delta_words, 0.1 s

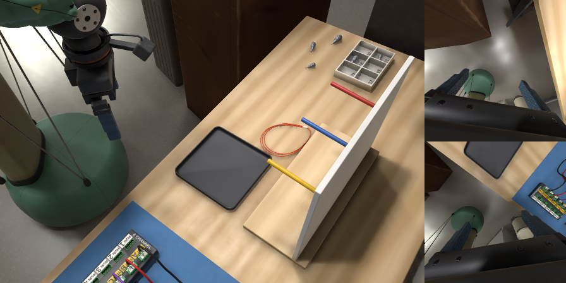R -203 501 449, 0 100 0, 18 0 -98, 110. L -52 529 953, 0 100 0, 18 0 -98, 110. Camera 713, -4 81 59, 100 5 0

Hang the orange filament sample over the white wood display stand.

R right 0 tipaway 0 L right 0 tipaway 0
